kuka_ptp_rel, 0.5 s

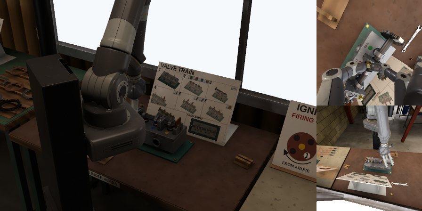R joints -35 35 19 131 -61 12 42, 320 349 158, 8 15 -99, 47 87 17, 8, tips 0 -18 159, 30 125 157, 0 13 160, -30 120 161. Torso joints 932. Base. Camera -316 -1042 1078, 41 76 -51, 88 -47 0

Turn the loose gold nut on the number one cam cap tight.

PTP_REL {A1 -2.90, A2 -0.42, A3 -2.38, A4 0.11, A5 0.28, A6 -0.31, A7 6.87}
GRIP(0.0)
SET_thumb({thumb_x 0.0, thumb_y 4.8, thumb_z -3.2})
SET_index({index_x 0.0, index_y -9.7, index_z 7.8})
SET_middle({middle_x 0.0, middle_y -4.3, middle_z -3.6})
SET_ring({ring_x 0.0, ring_y -12.1, ring_z 10.4})
